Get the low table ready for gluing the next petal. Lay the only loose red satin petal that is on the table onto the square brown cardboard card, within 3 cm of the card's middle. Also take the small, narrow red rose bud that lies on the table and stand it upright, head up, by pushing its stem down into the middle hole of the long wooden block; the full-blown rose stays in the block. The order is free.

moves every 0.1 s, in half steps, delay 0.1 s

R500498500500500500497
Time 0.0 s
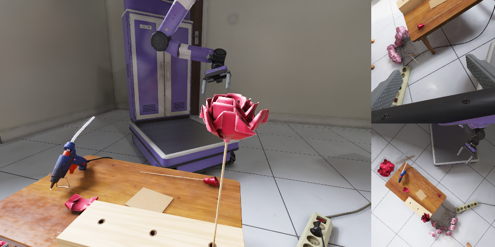C516 R533520458484564425414527542110e462453515

R489502486
R471506463502502501492
R454510440503504503500
R444512425503506503496
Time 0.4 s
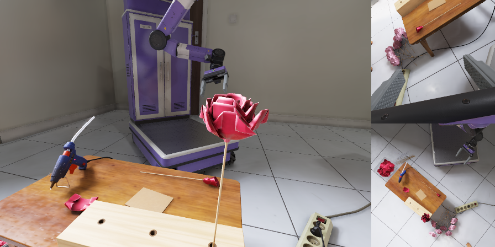C516 R528521452483565426414527543102e460452514

R437514419505506504500
R436514417505506504495
R436514417503506503500
R434514418502506505496
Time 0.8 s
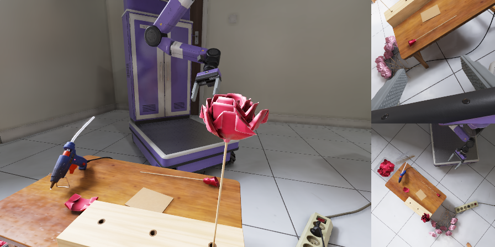C516 R515524434477566429415522548093e455450510

R436512419504506506500
R436512417503506503495
R436514417503506503500
R436514417505506504496e492506459
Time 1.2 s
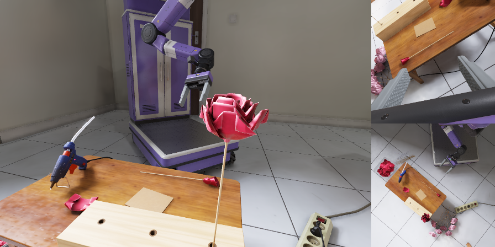C516 R500528416472567431417518552084e453450505

R436514417505506504500e494508456
R438514418503506503495e495508456
R437514419502506505500
R436512419502506505496
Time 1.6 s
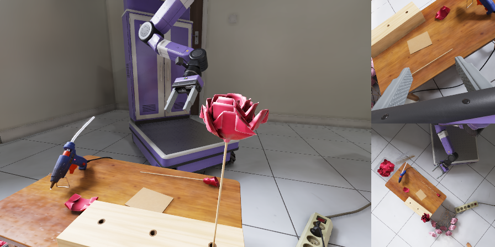C516 R487532397466568435419514557075e451451496

R436512419503506503500
R436514417503506503495
R436514417505506504500
R436514419505506504496
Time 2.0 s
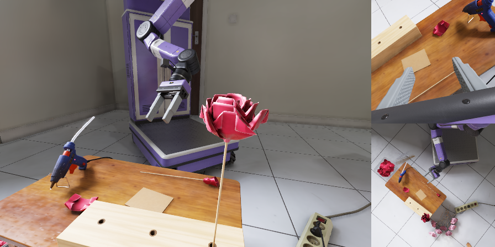C516 R472535379461569438421510561066e452454485

R438512418502506505500
R438512418502506505495
R437514419503504503500
R436514419503504503496
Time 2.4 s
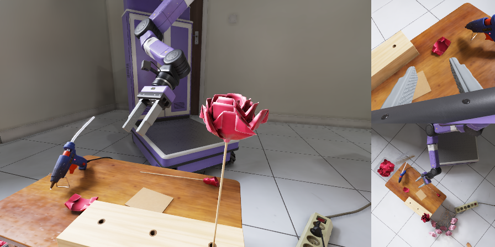C516 R458539360456569442424506565057e453455470

R436512417504506506500
R438512418504506506497
R445510427502504505500
R454508442501504503500
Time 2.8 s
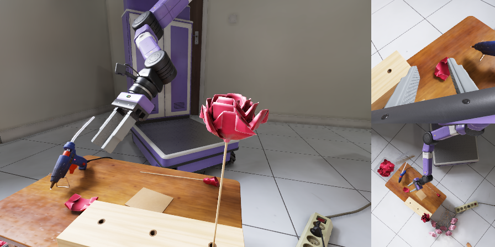C516 R444542342451569446427501568050e456453452

R469504462501502503500
hold
hold
hold
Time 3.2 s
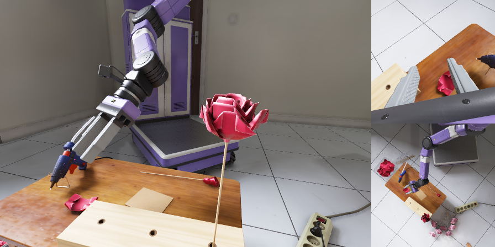C516 R439543335450569448428500569050e459451442

hold
R500498500
hold
R500508500e500512500
R500524500e500528500
R502540501e503540499
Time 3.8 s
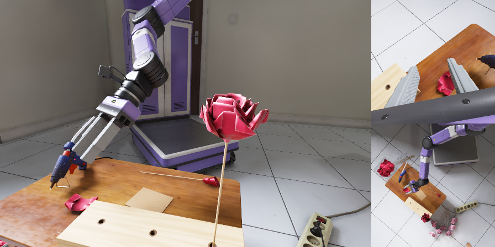C516 R439544335450569447428500569050e459452442

R500548500e506544496
R500544500e503544497
R500538500e500542500
R500536500e500540500
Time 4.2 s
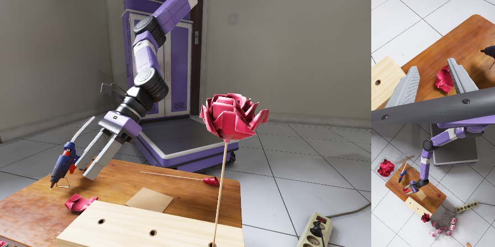C516 R439555335450569447428500569050e460461442

R499534502e497538501
R499522502e492534503
R500506500
hold
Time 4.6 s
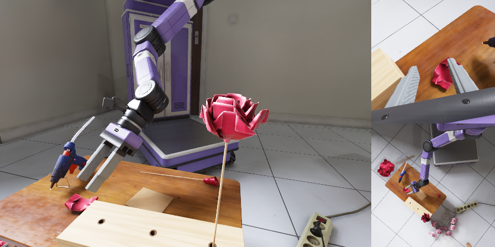C516 R439562336450569448428500569050e459470442

hold
hold
hold
R494514493500500500497
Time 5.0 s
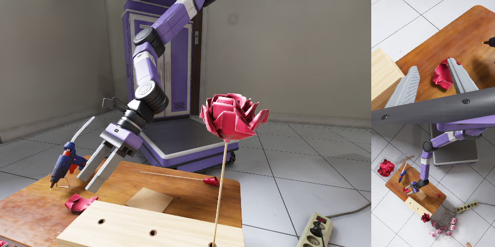C516 R439562335450569447428500569050e459470442

R488530484500500500496
R489540480
R490544483
R493540490
